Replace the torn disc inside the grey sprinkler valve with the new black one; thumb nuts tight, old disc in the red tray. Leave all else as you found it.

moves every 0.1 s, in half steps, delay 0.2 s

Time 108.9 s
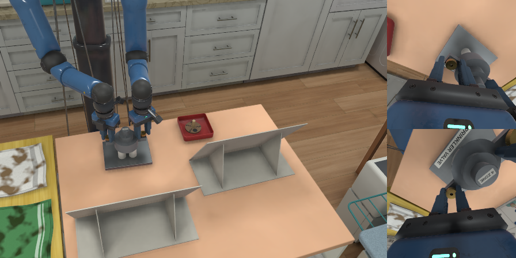C544 R436765510501600500593500463030e377715563 L469765518500600500421500439035e456724594

R500498500500392500500 L500498500500390500500
R500500500500390500500 L500500500500390500500
R500500500500390500500 L500500500500392500500
R500500500500392500500 L500500500500392500500
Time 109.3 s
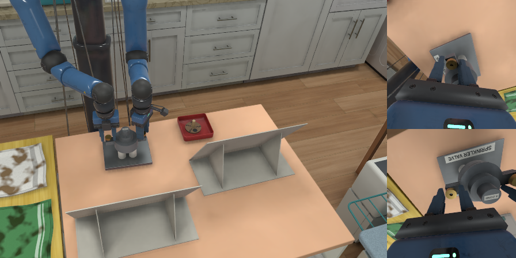C544 R436765510500600501592499539035e377714563 L469765518500600500487500401035e456724595

R500498500498392499500 L500500500500390500500
R500498500498392499500 L499500502500392500500
R500500500500390500500 L499498502500392500500
R500500500499390502500 L500498500500392500500
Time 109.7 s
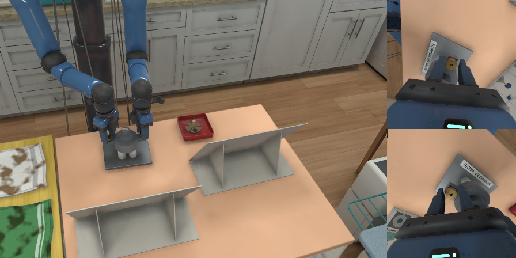C544 R436765510500600500523500597035e377715563 L469765518500600500572500431035e456724595

R498500499500392500500 L500500500500392500500
R500500500500392500500 L500500500500390500500
R500500500500392500500 L500500500500390500500
R500498500500390500500 L500500500500392500500
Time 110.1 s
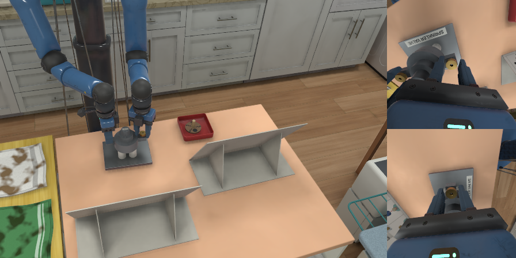C544 R436765510500600500452500588035e377714563 L469765518500600500600500497035e456724595

R500498500500394500465 L500500500500396500465
R500500500500416500500 L500498500500414500500
R499500502500442500500 L500498500500440500500
R500498500498468499500 L500500500500468500500
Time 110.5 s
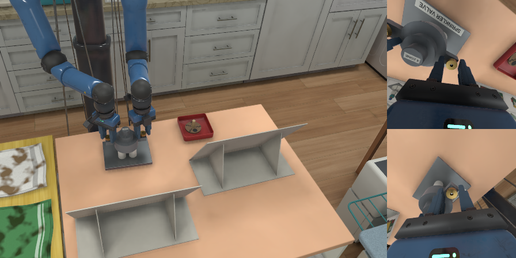C544 R436765510500600500403500526035e378714563 L469765518501600500572499569035e456724594

R500500500
hold
hold
hold
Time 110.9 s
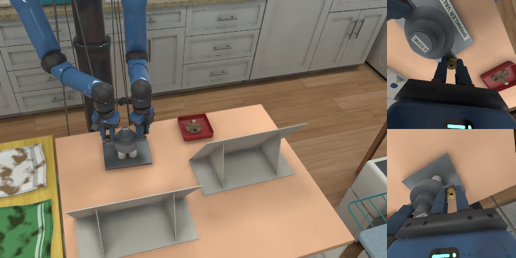C544 R436765510500600500400500506023e377714563 L469765518501600500556499583023e456724594

hold
R500500500500546500500 L500500500499546502500
R500500500500592500500 L500500500499594502500
R500500500500608500500 L500500500500608500500
R500500500500610500500 L499500502500608500500
R500500500500608500500 L499500502500608500500
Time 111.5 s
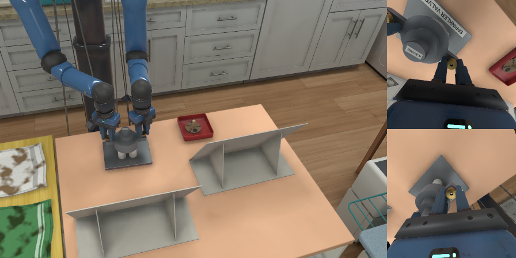C544 R436765510500600500413500549023e377714563 L469765518501600500587499549023e456724595

R500500500500608500500 L500500500500608500500
R500500500500610500500 L500500500500608500500
R500500500500608500500 L500500500500610500500
R500500500500608500500 L500500500500610500500
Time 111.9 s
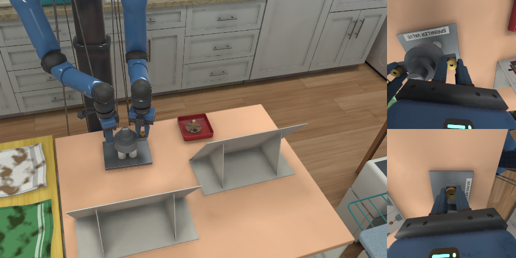C544 R436765510500600500478500598023e378714563 L469765518500600500595499469023e456724595

R500500500500610500500 L500500500502608501500
R500500500500610500500 L500500500500608500500
R500500500500608500500 L500500500500608500500
R502500501500608500500 L500500500500610500500
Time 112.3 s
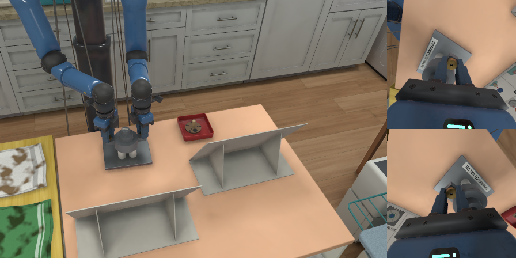C544 R436765510500600501566500575023e377714563 L469765518500600499531499405023e456724595

R502500501500608500500 L500500500500610500500
R502500501500608500500 L500500500500608500500
R502500501500606500512 L500500500500604500512
R502500501500586500500 L500500500500586500500
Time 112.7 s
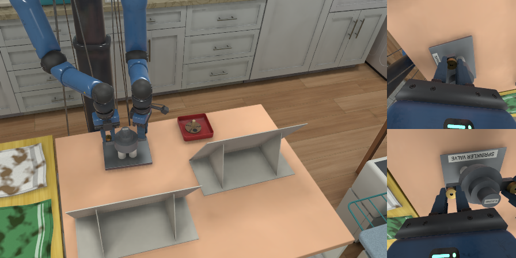C544 R436765510500600500600500501023e377714563 L469765518500600500450499413023e456724595

R502500501500552500500 L500500500500554500500
R500500500500484500500 L500500500500486500500
R500500500500422500500 L500500500500422500500
R499500502500396500500 L500500500500394500500
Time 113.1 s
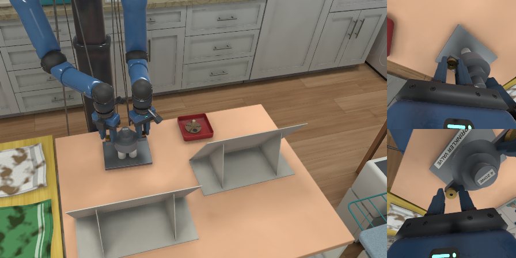C544 R436765510500600500595500470035e377714563 L469765518499600500425499434035e456724595

R499498502500392500500 L500500500500390500500
R500498500500392500500 L500500500500392500500
R500500500498392499500 L499500502500392500500
R500500500498390499500 L499500502502392501500
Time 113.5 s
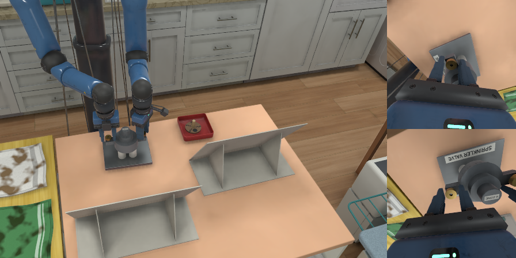C544 R436765510500600501588500548035e377714563 L469765518500600499497499400035e456724595

R500500500500390500500 L500498500502392501500
R500500500499392502500 L501498498500390500500
R498500499499392502500 L500500500500390500500
R500498500500392500500 L499500502500392500500
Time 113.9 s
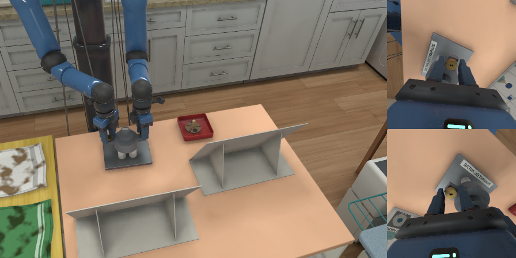C544 R436765510500600500533500595035e377714563 L469765518500600500564500424035e456724595

R500498500500392500500 L499500502500392500500
R499500502500390500500 L500500500500390500500
R499500502500390500500 L500498500500392500500
R500500500500392500500 L500498500500392500500
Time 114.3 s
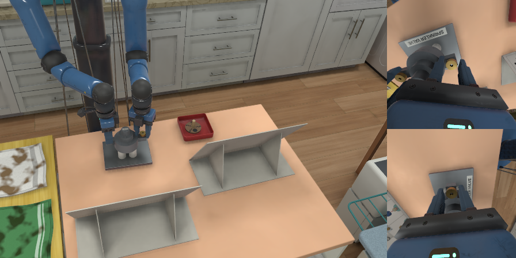C544 R436765510500600500452500588035e377714563 L469765518500600500600500497035e456724595

R500500500500396500465 L500500500500394500465
R500500500500414500500 L500500500500414500500
R500498500500440500500 L500500500500442500500
R500498500500468500500 L500500500500470500500
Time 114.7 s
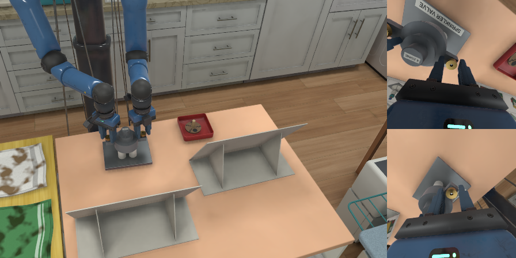C544 R436765510500600500404500526035e377714563 L469765518500600500572500570035e456724595

L500500500500490500500
hold
hold
hold
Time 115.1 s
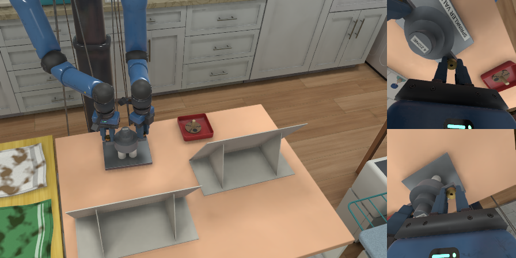C544 R436765510500600500400500506022e377714563 L469765518500600500556500583022e456724595

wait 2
R500498500500546500500 L500498500500546500500
R500498500500594500500 L500498500500592500500
R500498500500608500500 L500498500500608500500
R500498500500608500500 L500498500500608500500
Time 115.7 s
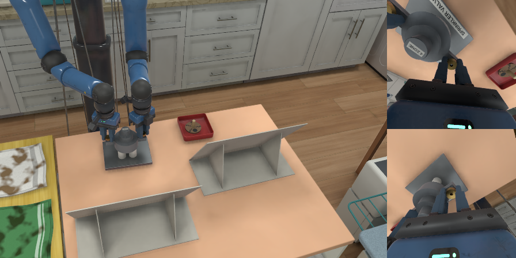C544 R436765510500600500408500540022e377714563 L469765518500600500581500558022e456724595

R500498500500608500500 L500498500500608500500
R500498500500608500500 L500498500500610500500
R500498500500610500500 L500498500500610500500
R500498500500610500500 L500498500500608500500
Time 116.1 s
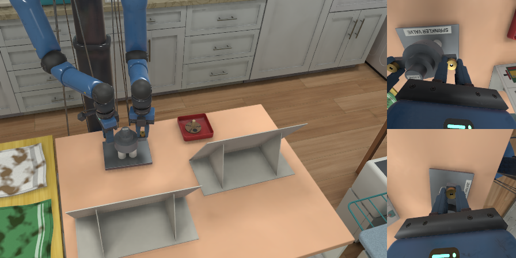C544 R436765510500600500468500595022e377714563 L469765518500600500598500479022e456724595

R500498500500608500500 L500498500500608500500
R500498500500608500500 L500498500500610500500
R499498502500608500500 L500498500500610500500
R499498502500610500500 L500498500500608500500
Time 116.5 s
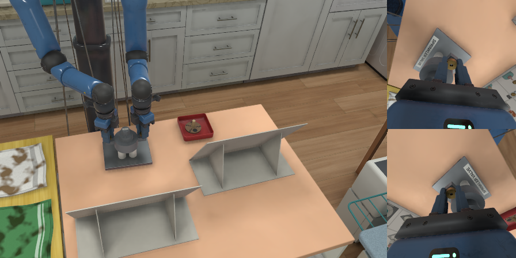C544 R436765510500600500549500587022e377714563 L469765518500600500550500413022e456724595

R499498502500610500500 L500498500500608500500
R499498502500608500500 L500498500500608500500
R501498503500608500500 L500498500500610500500
R501498503500604500500 L500498500500606500500
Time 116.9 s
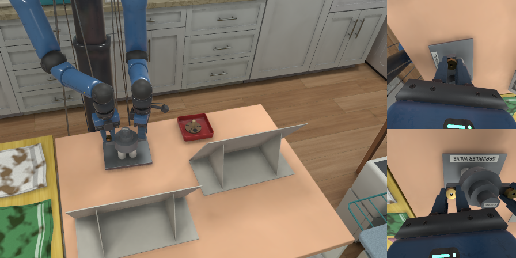C544 R436765510500600500599500512022e377715563 L469765518500600500459500409022e456724595

R501498503500584500500 L500498500500584500500
R501498503500560500500 L500498500500560500500
R501498503500532500500 L500498500500532500500
hold
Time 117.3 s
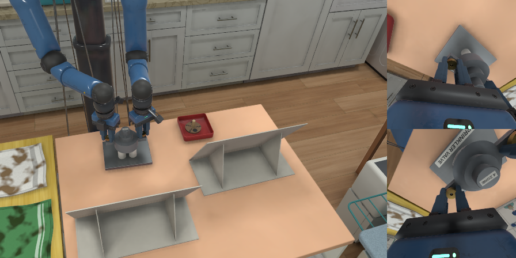C544 R436765510500600500590500456022e377715564 L469765518500600500416500445022e456724595

hold
R501498503500500500512 L500498500500500500513
hold
hold
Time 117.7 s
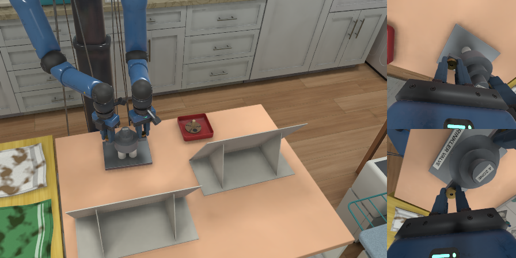C544 R436765510500600500589500454022e377715564 L469765518500600500415500447022e456724595

hold
R500500500
hold
R500500500500492500500 L499500502500492500500
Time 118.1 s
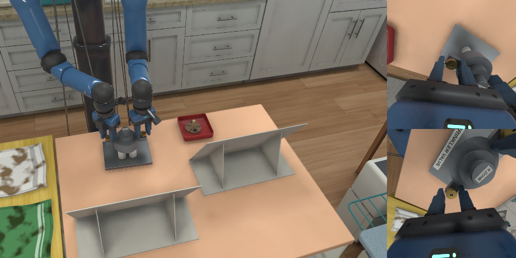C544 R436765510500600500589500454034e377715564 L469765518500600500415500447035e456724595

R500500500500454500500 L499500502500454500500
R500500500500412500500 L500500500500412500500
R500498500500394500500 L500500500500394500500
R500498500500392500500 L500500500500392500500
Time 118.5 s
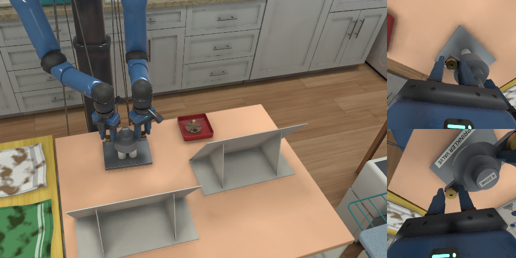C544 R436765510500600500599500488034e377715564 L469765518500600500439500421035e456724595

R500500500500392500500 L500500500500392500500
R498500499500394500465 L500498500500394500465
R498498499499410502500 L499498502500410500500
R499498502499438502500 L499500502500438500500
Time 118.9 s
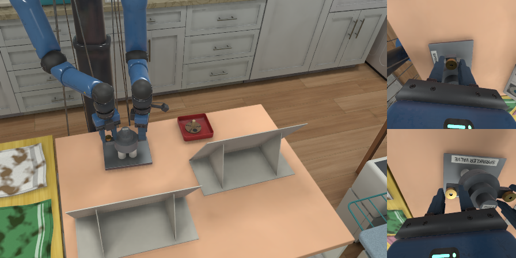C544 R436765510501600500576499565034e377715563 L469765518500600499517499401035e456724595

R501500503500496500500 L500500500500496500500
R500500500500552500500 L500500500500552500500
R502500501500578500500 L500500500502578501500
R502500501500582500500 L500500500502582501500
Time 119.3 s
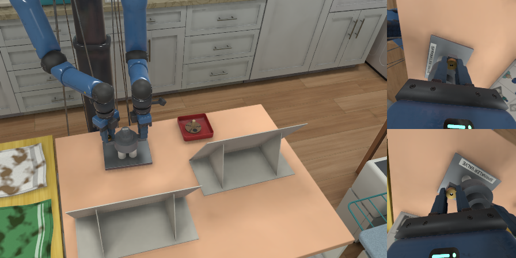C544 R436765510500600500572500570023e377714563 L469765518500600499524499403023e456724595

R502500501500582500500 L500500500500582500500
R502500501500578500500 L500500500500580500500
R502500501500564500500 L500498500500566500500
R502500501500546500500 L500498500500548500500
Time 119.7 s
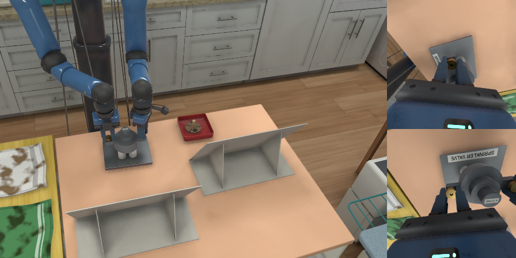C544 R436765510500600500599500515023e377714563 L469765518500600500463500407023e456724595

R502500501500526500500 L500498500500528500500
hold
L500498500500506500500
hold
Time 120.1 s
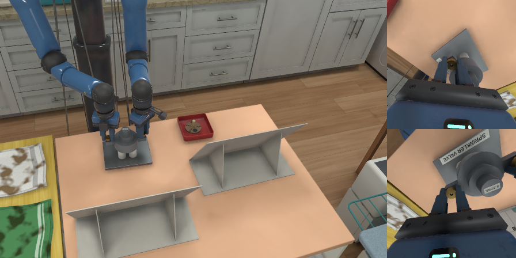C544 R436765510500600500600500493023e377714563 L469765518500600500445500417023e456724595

R502500501501504498500 L500500500500508500500
R502500501501526498500 L500500500500530500500
R502500501500548500500 L500500500500552500500
R502500501500552500500 L500498500500556500500
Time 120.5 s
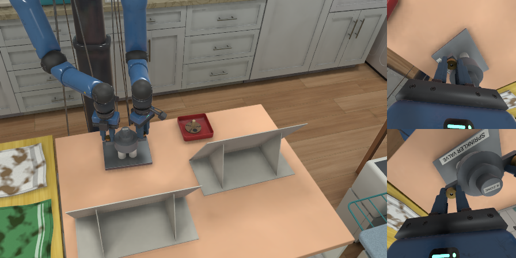C544 R436765510500600500599500485023e377714563 L469765518500600500438500422023e456724594

R502500501500544500500 L500498500500548500500
R502500501500526500500 L500500500500530500500
hold
hold
